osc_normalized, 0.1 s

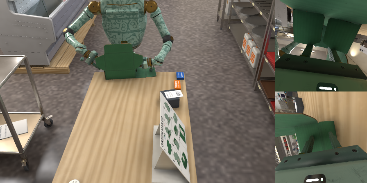R 505 -151 102, 35 77 -53, 6 -59 -81, 50. L 461 97 81, -1 -99 -17, 100 -1 2, 48. Base. Camera 2354 296 1176, -81 -7 -58, -6 100 -4

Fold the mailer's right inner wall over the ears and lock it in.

[-0.010, 0.052, -0.021, -0.056, -0.012, 0.004, -0.18, 0.000, 0.000, 0.000, 0.000, 0.000, 0.000, 0.13, 0.000, 0.000, 0.000]
